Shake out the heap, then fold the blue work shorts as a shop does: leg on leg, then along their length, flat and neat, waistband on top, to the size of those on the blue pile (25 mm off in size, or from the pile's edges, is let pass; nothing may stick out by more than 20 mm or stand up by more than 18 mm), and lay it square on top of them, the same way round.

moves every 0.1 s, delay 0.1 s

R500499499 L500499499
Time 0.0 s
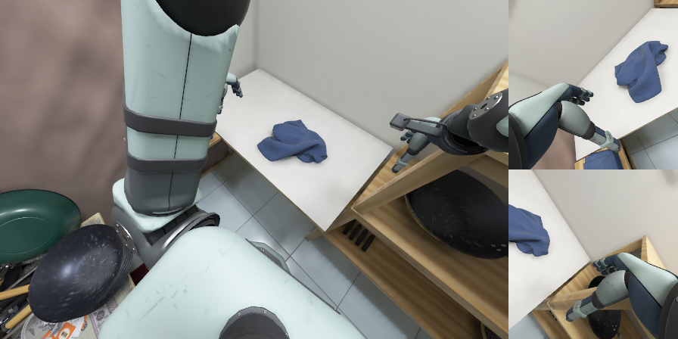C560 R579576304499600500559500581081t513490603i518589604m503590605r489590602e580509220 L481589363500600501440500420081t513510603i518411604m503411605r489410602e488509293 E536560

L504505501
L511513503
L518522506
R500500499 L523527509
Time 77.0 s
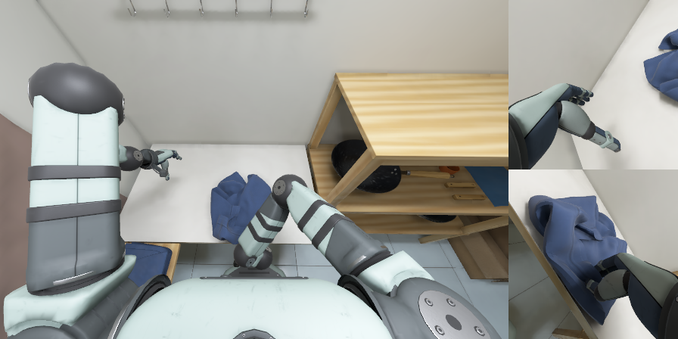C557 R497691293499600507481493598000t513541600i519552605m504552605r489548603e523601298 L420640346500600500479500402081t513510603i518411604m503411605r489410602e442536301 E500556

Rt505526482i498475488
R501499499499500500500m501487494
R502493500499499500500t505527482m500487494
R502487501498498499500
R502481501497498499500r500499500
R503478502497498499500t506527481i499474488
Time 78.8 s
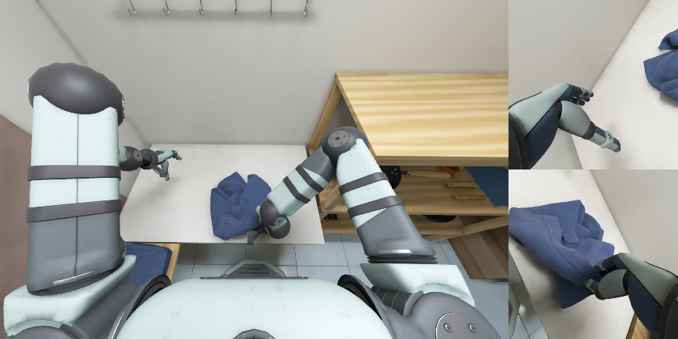C557 R508667302504599488469513594000t513541601i519552606m503551605r490545603e554568310 L419640346500600500479500402081t513510603i518411604m503411605r489410602e442536300 E500556

R506493503498499500500
Rr500499500
hold
Ri498472486
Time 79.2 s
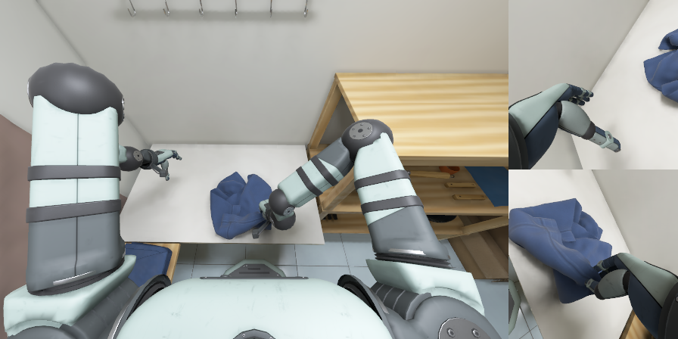C557 R510665303504599486467515593000t514541601i519553606m501549605r490543602e558566309 L419640346500600500479500402081t513510603i518411604m503411605r489410602e442536300 E500556

Rt505529479
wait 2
L507502496500504500500t500499500i500501500r500501500
L513506494500508500500m500502500r500502500
L517509492501511499500t500494502i500504501m500504500
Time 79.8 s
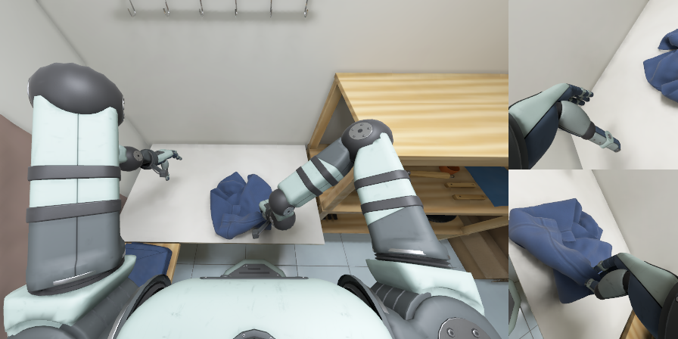C557 R510665303505599486467515593000t513541601i518553606m501549605r490543602e558566309 L421640345500600500475500403081t513510603i518412604m503411605r489411602e442537301 E500556

L519510491501513499500t500498501i500502501m500503500r500502500
L521511490501515499500
L523512489501516499500t500499500i500501500m500502500r500501500
L525513489501516499500t500495501i500503501m500501500r500502500
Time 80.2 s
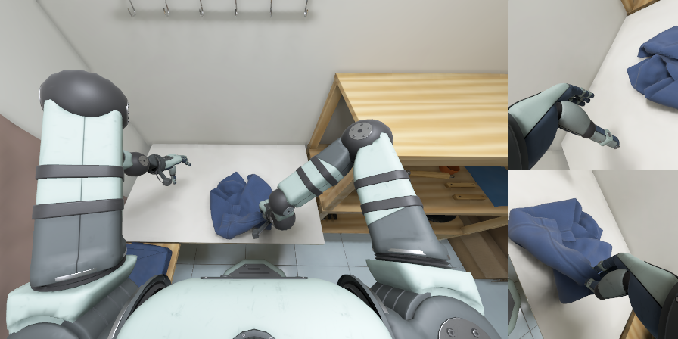C557 R510665303505599486467515593000t513541601i518553606m501549605r490543602e557566309 L429645342501600501457501410081t513507604i518414605m503414605r490413602e441541303 E500556

L527514488500517499500t500499500i500499500m500501500r500501500
L528515487500519499500t500499500i500501500r500503500
L528515487501519499500t500491502i500507501m500504500r500504500
L528515487501519498500t500502500i500499500m500501500r500501500
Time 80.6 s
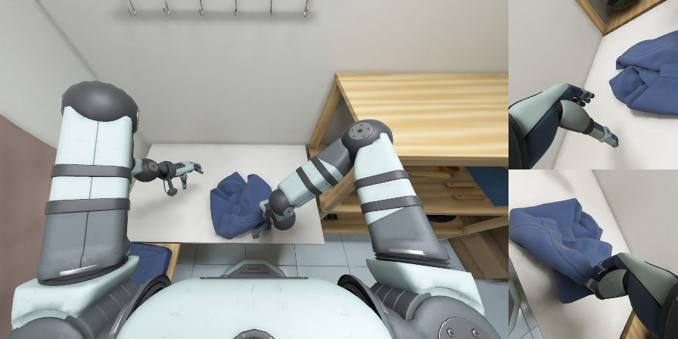C557 R510665303505599486467515593000t513541601i518553606m501549605r490543602e557566309 L438651337502600501438502421078t513505605i518415606m503415605r490415602e442545305 E500556

L529516487501520499500t500501499i500498498m500504500r500503500
L529516486501520499500t500501499i500496498r500503500
L529516487501520499500i500499499m500505500r500505500
L529516487501520499500t500497499i500498498e514519505
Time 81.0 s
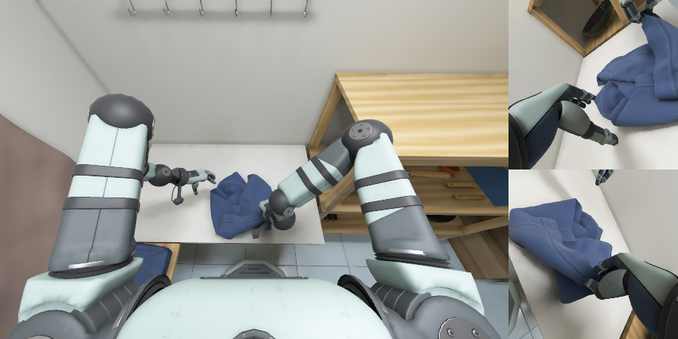C557 R510665303505599486467515593000t513541601i518553606m501549605r490543602e557566309 L452658332504600501417504445070t513502605i517420607m503419605r490419602e445553308 E500556

L529515487501519499500t500497499i500499498m500504500r500503500e516521505
L528515487500519499500t500497500i500496499m500502500
L526514488500518499500t500491501i500499500m500504500r500502500
L525514488501517499500t500498500i500497499m500501500
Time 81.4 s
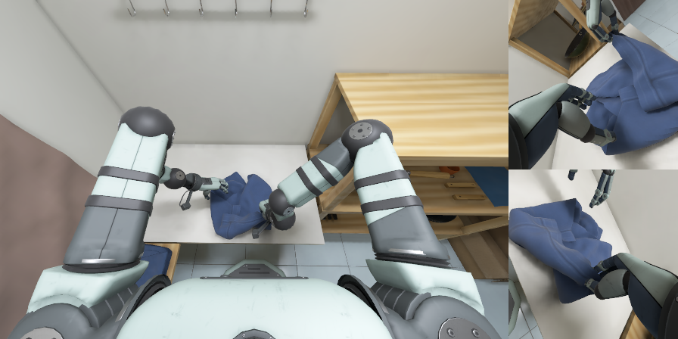C557 R510665303504599486467515593000t513541601i518553606m501549605r490543602e557567309 L463665327506600501405506470065t513499604i517418606m504423605r490423602e452561309 E500556

L523513489501516499500t500498500i500503499m500502500r500503500
L522512490501515499500i500506499
L519511491501513499500t500499500i500506499m500502500r500502500
L517509492500512499500t500496500i501500500
